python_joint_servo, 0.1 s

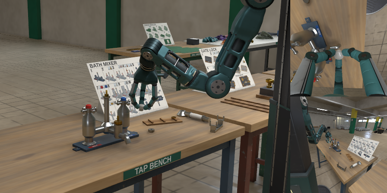R joints 14 15 110 -45 -108 -112, 441 -174 1037, 12 -7 -99, 20 98 -5, 19, tips 0 -18 152, 16 9 152, -15 8 152. Torso joints 825. Base. Camera 815 1405 1465, -23 -94 -24, -97 24 1
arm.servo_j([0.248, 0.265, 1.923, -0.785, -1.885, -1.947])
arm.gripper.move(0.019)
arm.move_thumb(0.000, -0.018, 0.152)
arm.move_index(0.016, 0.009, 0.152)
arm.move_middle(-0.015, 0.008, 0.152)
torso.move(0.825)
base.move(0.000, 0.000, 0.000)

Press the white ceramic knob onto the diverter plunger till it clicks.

arm.servo_j([0.291, 0.430, 1.619, -0.734, -1.804, -1.930])
arm.gripper.move(0.004)
arm.move_thumb(0.000, -0.003, 0.145)
arm.move_index(-0.003, -0.002, 0.141)
arm.move_middle(0.003, -0.003, 0.141)
base.move(0.000, 0.000, -0.001)
